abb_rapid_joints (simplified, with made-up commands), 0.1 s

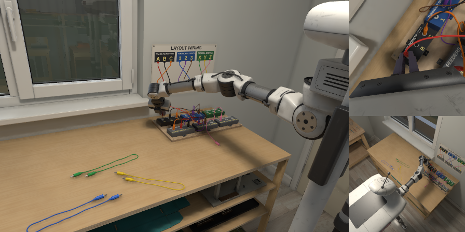R joints 3 93 -119 48 70 -72 99, 986 110 86, 45 -45 -77, -70 -71 0, 11. Torso joints 681. Base. Camera -75 671 616, 78 -47 -41, -49 -87 7
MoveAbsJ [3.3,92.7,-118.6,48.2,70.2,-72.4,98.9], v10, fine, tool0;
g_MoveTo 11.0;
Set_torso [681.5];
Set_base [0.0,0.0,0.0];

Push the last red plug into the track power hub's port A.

MoveAbsJ [3.3,92.6,-118.8,48.3,69.9,-72.3,99.1], v10, fine, tool0;
g_MoveTo 0.0;
